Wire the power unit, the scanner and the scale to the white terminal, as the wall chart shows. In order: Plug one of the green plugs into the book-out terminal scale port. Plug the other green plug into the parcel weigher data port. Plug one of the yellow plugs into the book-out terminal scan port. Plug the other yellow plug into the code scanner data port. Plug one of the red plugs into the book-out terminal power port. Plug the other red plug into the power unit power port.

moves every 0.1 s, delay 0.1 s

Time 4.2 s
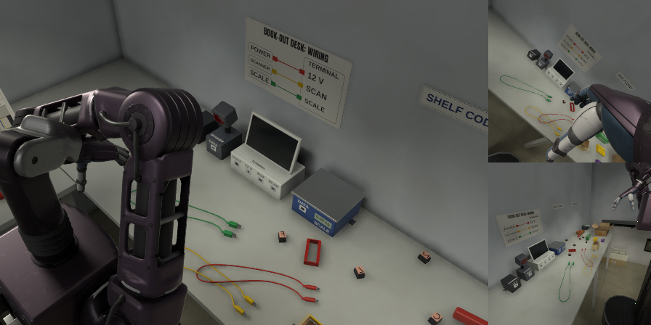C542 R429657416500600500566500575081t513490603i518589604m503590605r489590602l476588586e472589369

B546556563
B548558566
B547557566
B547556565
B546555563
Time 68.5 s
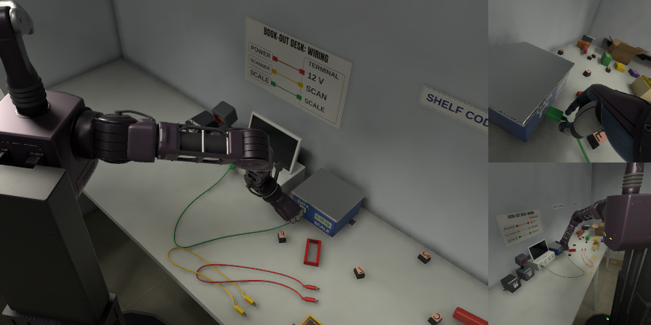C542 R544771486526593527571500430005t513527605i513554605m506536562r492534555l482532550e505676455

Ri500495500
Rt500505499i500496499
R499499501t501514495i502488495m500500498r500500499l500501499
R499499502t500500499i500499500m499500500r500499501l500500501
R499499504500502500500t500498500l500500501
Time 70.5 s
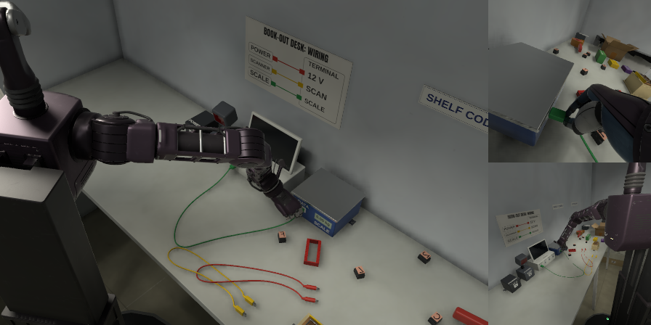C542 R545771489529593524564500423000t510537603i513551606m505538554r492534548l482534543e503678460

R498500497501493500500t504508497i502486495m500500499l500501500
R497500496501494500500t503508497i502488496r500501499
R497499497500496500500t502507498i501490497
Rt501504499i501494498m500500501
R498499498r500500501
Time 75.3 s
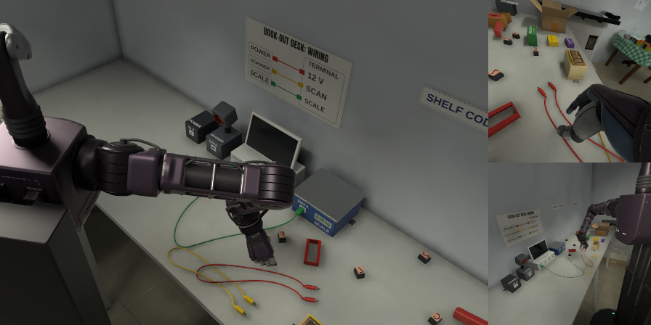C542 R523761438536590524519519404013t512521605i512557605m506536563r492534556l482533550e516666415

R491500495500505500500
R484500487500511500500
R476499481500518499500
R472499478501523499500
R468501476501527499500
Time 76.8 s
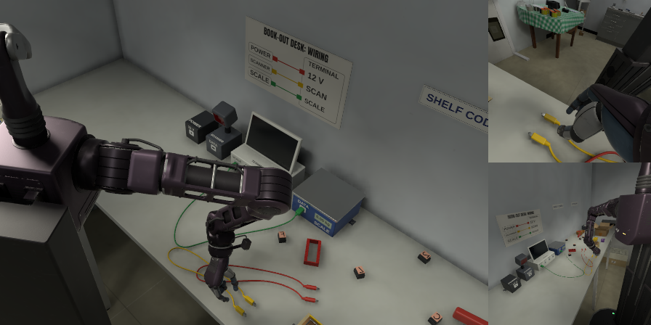C542 R494768414544589486436521426013t512521605i512557605m506536563r492534556l482533550e515671416

hold
hold
hold
hold
R505502503499500501500t501504499i501497499
R512505505499501501500t501512497i501490498m500500498r500500498l500500499
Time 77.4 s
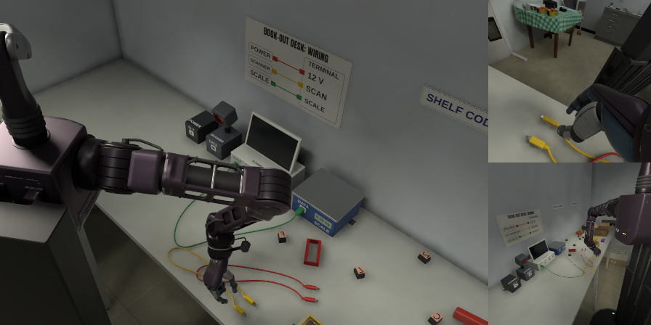C542 R493769413544589486435521427013t512521605i512557605m506536563r492534556l482533550e515671416

R520508508498502502500t501505499i501496499m500501500r500500499l500499500
R525509509497502503500t501512497i502489497m500500498r500500498l500500499
R523512508497501503500t499494502i499505502m500500501r500500501l500500501
R516513506498501502500
R508513504
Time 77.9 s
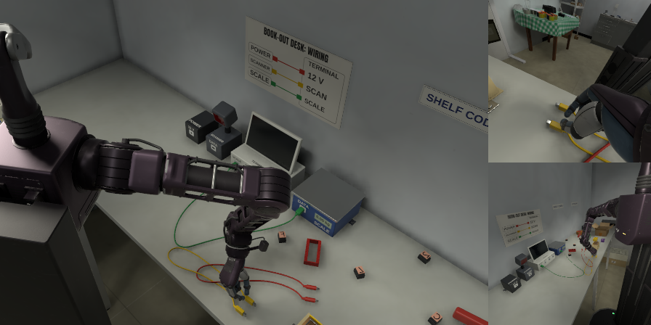C542 R504774416539590481432515428002t513529603i514551604m506536562r492534555l482533550e515673418

R503510502
R500508500e498505508
R499505500
hold
R499500500
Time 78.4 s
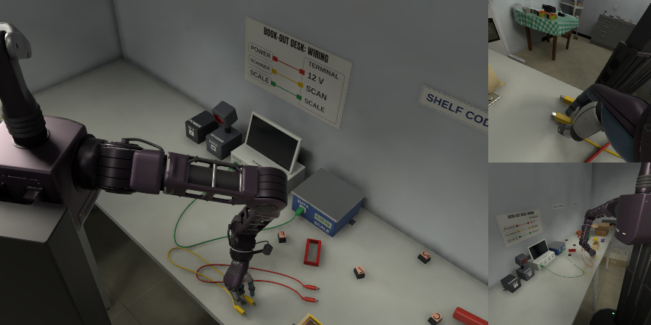C542 R505778417539590480432514428010t512523605i513556606m506536562r492534555l482533550e513676422

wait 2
Rt501507500i501494500
hold
Rt500507500i500493500
Rt500505498i500494498
Rt501511496i502489496m500500498r500500498l500500498
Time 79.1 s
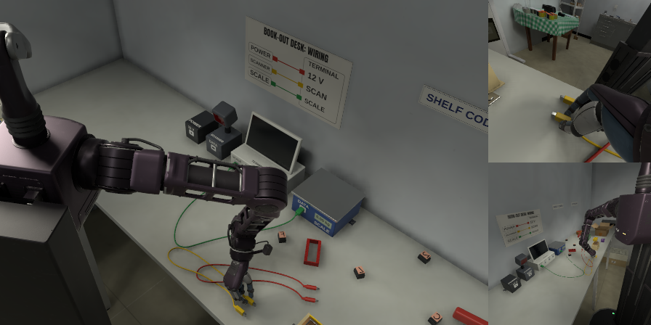C542 R505778417539590480432514428002t513529605i513550606m506536562r492534555l482533550e513676422

Rt501514495i502486495m500500497l501500498
Rt501515495i502486495r500500497
R500499501t502515494i503485494m500500497l501501498
R501499502m500500497r500500498
R502499504t502513495i503486494r500500498l500500498
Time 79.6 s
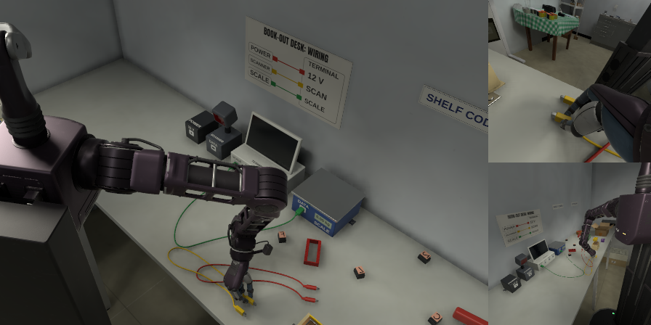C542 R506778417539590480432514428000t513531604i515548605m506537558r492534552l483534547e513676422

R503500505t501512496i501487495m500500497r500500498l500500498
R504500505t502513495i501486494r500500498
R504500505t502515495i501485494m500500497r500500498l500500498
Rr500500498
R500499502r500501498l500501498
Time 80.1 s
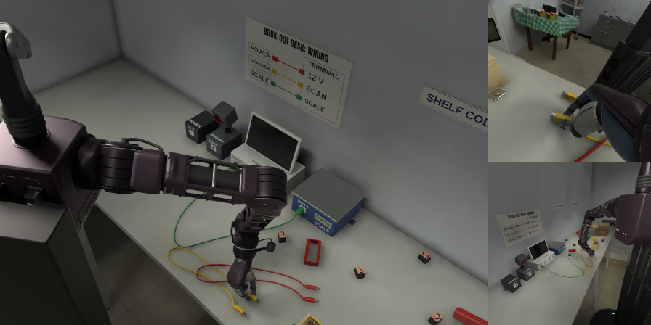C542 R508778419539590480432514428000t513531604i514548605m506537555r492534550l482534545e513676423

Rt502514495i502486494m500501499
Rt502512496i502487495m500501499
Rt502508497i502491497
Rt500503499i500497499
Rt500499500i500501500m500499501
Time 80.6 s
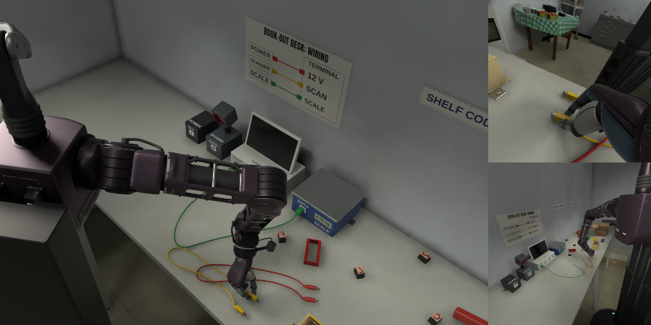C542 R508778420539590480432514428000t513531604i513549605m506538553r492535548l482535543e513676423

Rt500497500i500503500
Ri500502500
hold
Rm500500501r500500501l500500501
R499498500t500499500m500499503l500498502
R499495500m500500506r500499505l500499505
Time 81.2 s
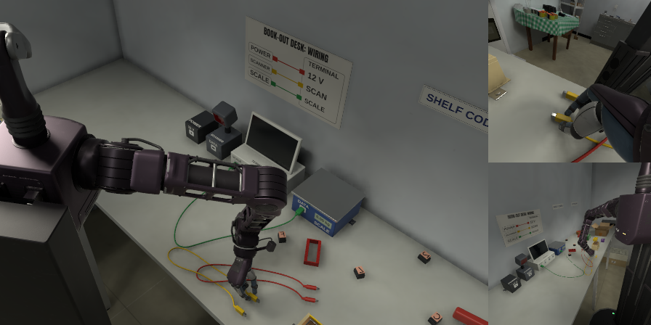C542 R508778420539590480432514428004t513528604i513551606m506537554r492535548l482535543e513676423

R499492500l500500503
R498489499m500500503l500500502
R494489495501499498500m499500502r500500502l500500501
R490492491504499496500m499500502r500500502l500500501
R484497482508499492500l500500501
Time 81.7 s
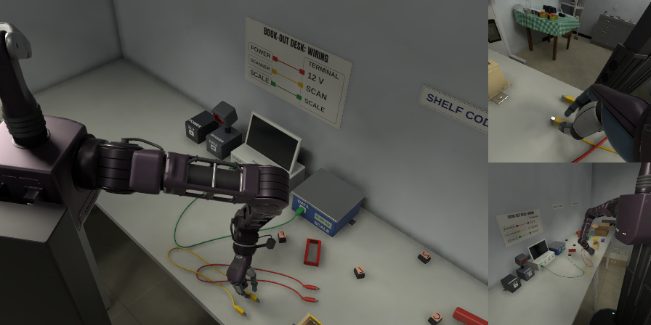C542 R507774418541589482432516428004t513527604i513552606m505536561r492534553l482533548e515672419

R479501476512499489500r500500502l501499502
R477504476513498488500
R479506479512498489500
R485508488509499493500m500500501
R492510495506500496500
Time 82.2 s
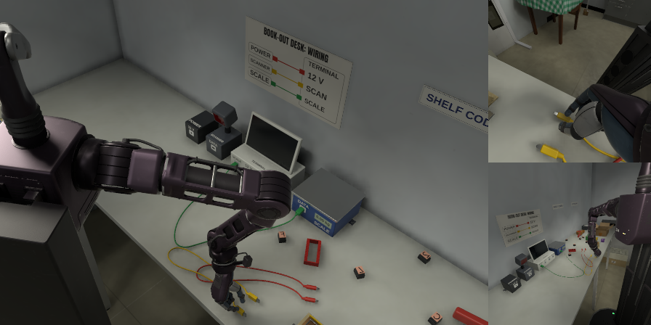C542 R498775409556583498439540431005t513527604i513552606m505536562r492533556l482532550e514673415

R497508499503500498500
R500506500
R501502502501500499500
R503501505
R505501506499500501500t499500500
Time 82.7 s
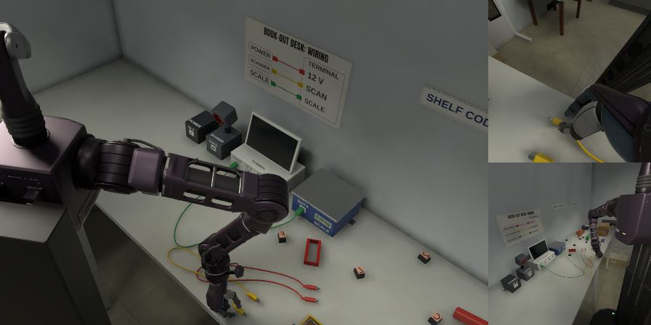C542 R497778408560580503441546434005t513526604i513552606m505536563r492533556l483532550e514676415

R506501506497500503500
R505501506494500505500
R505501506491500507500t499502500
R505501507488500509500t499503500
R504501506487500511500
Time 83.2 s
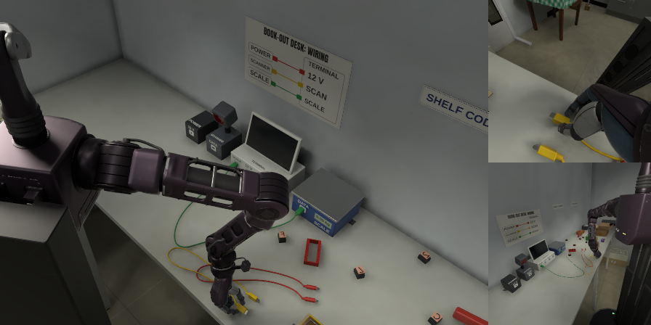C542 R499779410555584498439538431007t513524605i513552606m505536563r492533556l483532550e514675417

R502501506489500511500t500504500
R502501505491500509500
R502501504491500507500
R502501503491500507500t500503499
R501501503492500507500e497507513
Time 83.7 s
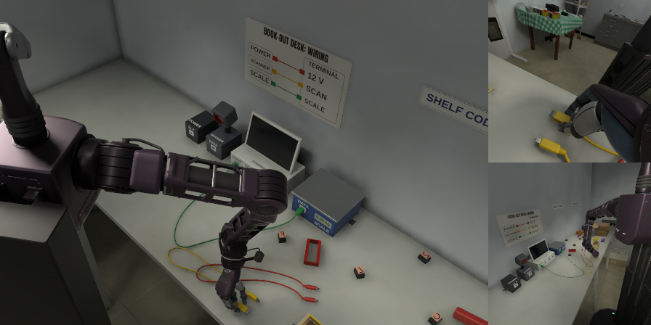C542 R501779412540590481434513426006t512526605i513553606m505536563r492533556l483532550e513677421

R500501502493500506500i500499499
R500501501495500504500t500503499
R499500500
Ri499498499
Ri499497499
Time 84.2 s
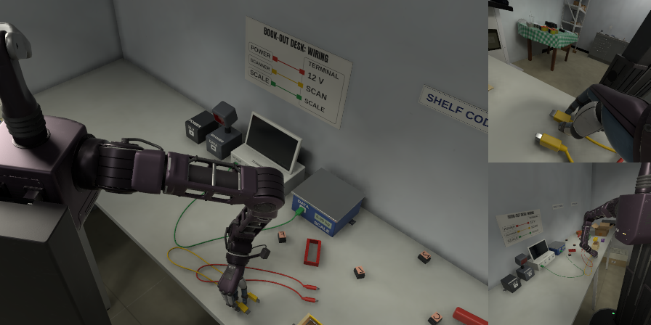C542 R501780413531591472434500425006t513527605i513554605m505536563r492533556l483532550e512679425

hold
hold
hold
Rt499502499i500496500
hold
Rt501507498i501495498m500500499r499500499
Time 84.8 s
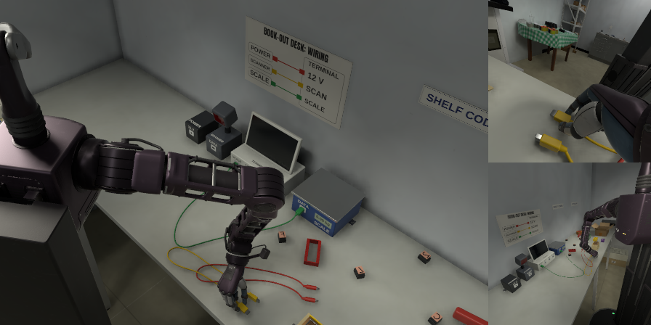C542 R501780412531591472434500425006t512526604i513553606m505536563r492533556l483532550e512679425

Rt502513496i502490496m500500497r500500498l500500498
Rt502518494i503485494r500500497
Rm500500497
R499499500m500500497r500500497l501500498
R499497500
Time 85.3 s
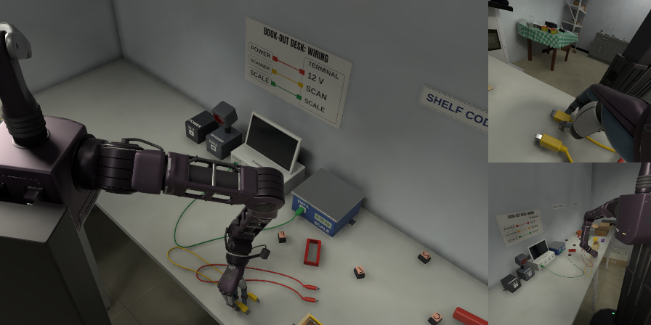C542 R501780412531591472434500425004t513528604i514552605m505536560r492533553l482532548e512679425

R499494500m500500497r500500498l501500498
R499490500r500500498l500500498
R499486502501499499500
R500482505501498499500m500500498r500500498l500500498
R501477510502495498500
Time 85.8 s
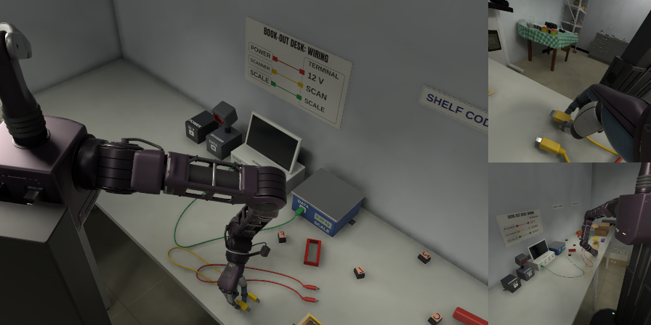C542 R501775413532591473434501425004t513528604i514552605m505537556r492533550l483533545e514675422

R502472517504490496500
R502471528507484495500t503516495m500501498r499501499l500501499
R504475539509480494500
R506483548510477494500
R507491552510475495500
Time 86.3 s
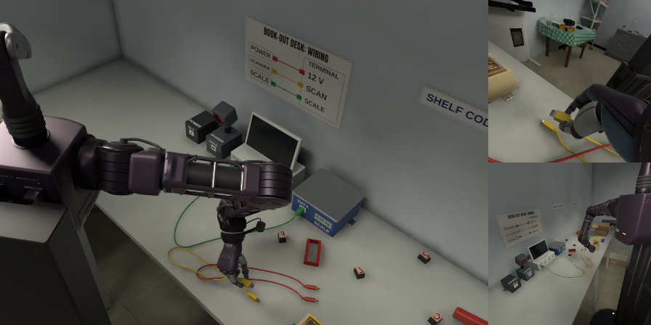C542 R503762427543590492455514412004t513528604i514552605m505538553r491534548l482533543e515669420

R507497553509473497500r500501499l500501500
R508499554507472498500
R508500555504472499500e496503527
R508500555501472499500e494501533
R509499556497471499500e492500536
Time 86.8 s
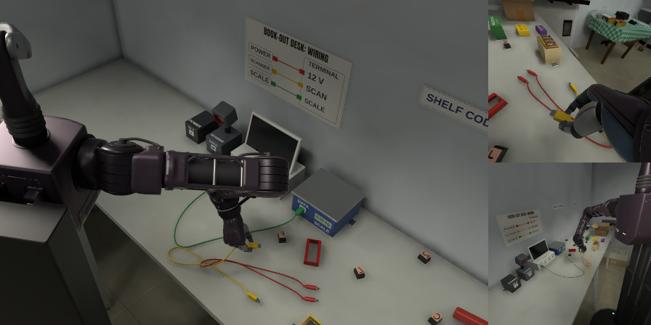C542 R508761452543588522496526404004t513528604i514552605m505538553r491535548l482534543e514671429

R509499555494472498500e489500538
R509500556491472497500e484500545
R508500556489474495500e480502545
R508503556488474493500e476506544
R507508553489476492500
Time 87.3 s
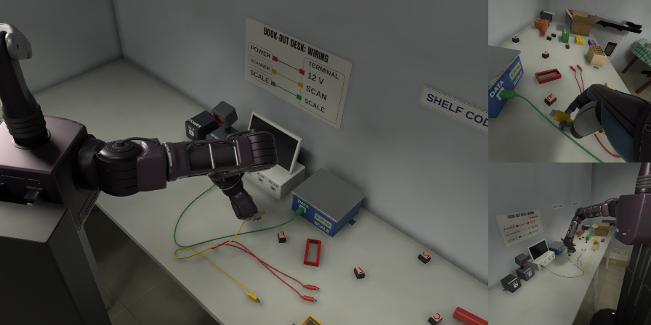C542 R513761481533590530543514411004t513528604i514552605m505538553r492535548l482534543e507671450

R506513547490479491500
R503517536492484492500
R502517525495489494500
R501514515498494497500
R501510508499497499500
